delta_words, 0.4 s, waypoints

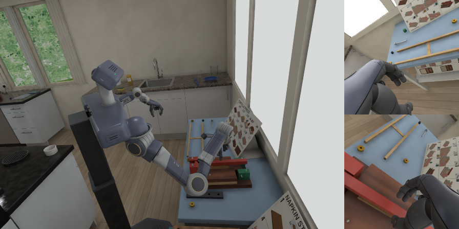R 183 733 897, -1 99 -16, 8 16 98, 36, tips 14 21 124, 24 72 126, 6 72 126, -10 40 66, -21 40 59. L -206 643 1370, 0 100 0, -94 0 -34, 42, tips 15 -18 124, 24 -75 125, 7 -75 125, -10 -40 66, -22 -39 59. Base. Camera 887, -6 43 90, 99 13 0

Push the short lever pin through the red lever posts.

R left 3 up 30 near 24 tipaway 1 cw 7 tipright 1 open 1t500500500i500500500m500500500r500500500l500500501 L right 13 down 32 away 33 tipaway 1 ccw 1 close 14t500493500i500507500m500509500r500500500l500500499 B500500500
